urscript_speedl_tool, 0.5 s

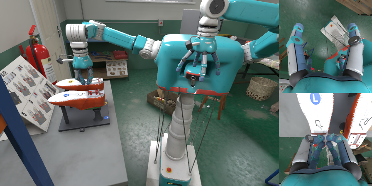R -243 312 624, 0 100 0, 51 0 86, 10, tips 0 -12 122, 12 0 123, 0 12 122, -12 0 122. L 228 209 531, 0 100 0, -99 0 16, 126, tips 0 73 123, 73 0 123, 0 -73 123, -73 0 123. Base. Camera 535, 1 51 86, 100 -2 0

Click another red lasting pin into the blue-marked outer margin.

speedl(in_tool([0.263, 0.113, 0.040, 0.00, 0.01, 0.13]), a=5) # right
rq_move(227) # right
set_thumb([0.000, -0.003, 0.001]) # right
set_index([0.000, 0.000, 0.000]) # right
set_middle([0.000, 0.000, 0.000]) # right
set_ring([0.000, 0.000, 0.000]) # right
speedl(in_tool([0.000, 0.000, 0.000, 0.00, 0.00, 0.00]), a=5) # left
rq_move(0) # left
set_thumb([0.000, 0.000, 0.000]) # left
set_index([0.000, 0.000, 0.000]) # left
set_middle([0.000, 0.000, 0.000]) # left
set_ring([0.000, 0.000, 0.000]) # left
set_base([0.000, 0.000, 0.000])
